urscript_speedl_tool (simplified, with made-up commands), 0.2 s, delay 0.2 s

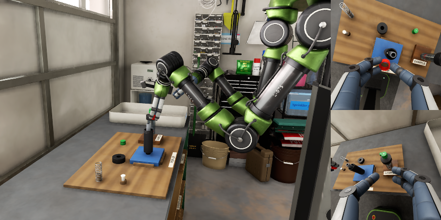R 65 242 1237, -73 68 -10, 4 19 98, 27, tips 0 -23 145, 12 21 146, -12 21 146. L -36 281 995, -24 97 7, -1 -8 100, 16, tips 0 16 144, 12 -17 146, -12 -16 146. Base. Camera 1295, 1 25 97, 100 -3 0

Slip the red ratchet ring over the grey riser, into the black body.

right: speedl(in_tool([0.000, 0.000, 0.000, 0.00, 0.00, 0.00]), a=5)
right: rq_move(199)
right: set_thumb([0.000, 0.000, 0.000])
right: set_index([0.000, 0.000, 0.000])
right: set_middle([0.000, 0.000, 0.000])
left: speedl(in_tool([-0.008, 0.003, 0.011, -0.01, 0.03, 0.00]), a=5)
left: rq_move(253)
left: set_thumb([0.000, 0.000, 0.000])
left: set_index([0.000, 0.000, 0.000])
left: set_middle([0.000, 0.000, 0.000])
set_base([0.000, 0.000, 0.00])
